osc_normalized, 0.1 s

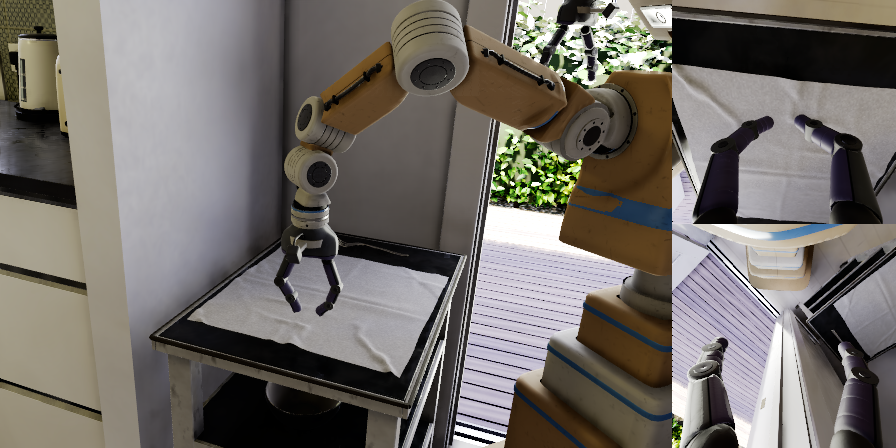R 281 45 1110, 0 0 -100, 0 100 0, 126, tips 0 -74 146, 0 74 147. L 172 652 738, -1 -2 -100, 62 79 -2, 24, tips 0 20 146, 0 -20 146. Camera -581 973 1182, 85 -41 -34, -42 -91 5

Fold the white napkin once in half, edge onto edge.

[0.000, 0.000, 0.000, 0.000, 0.000, 0.000, -1.00, 0.000, 0.000, 0.000, 0.000, 0.000, 0.000, -0.022, 0.075, -0.028, 0.002, -0.006, -0.078, 0.62, 0.000, 0.000, 0.000, 0.000, 0.000, 0.000]
